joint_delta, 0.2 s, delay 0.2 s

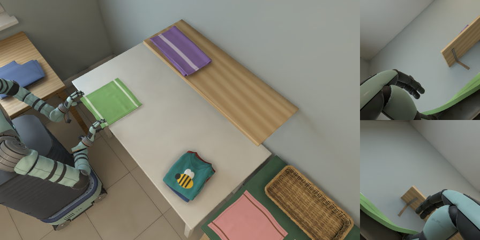R joints 33 35 -84 90 -54 -108 159, 450 -116 25, 97 9 -20, 20 0 98, 40, tips 13 13 104, 18 66 106, 3 66 106. L joints 21 35 -69 92 -71 -93 154, 447 133 25, 97 -8 -21, -21 0 -98, 41, tips 13 -12 105, 18 -66 105, 4 -66 105. Torso joints 231. Base. Camera 330 -950 1276, 33 40 -86, 77 -63 0

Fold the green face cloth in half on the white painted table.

R497494500489497500506485t500506500i500491500m500491500 L498496500492497498506485t500493500i500509500m500508500 B500500500
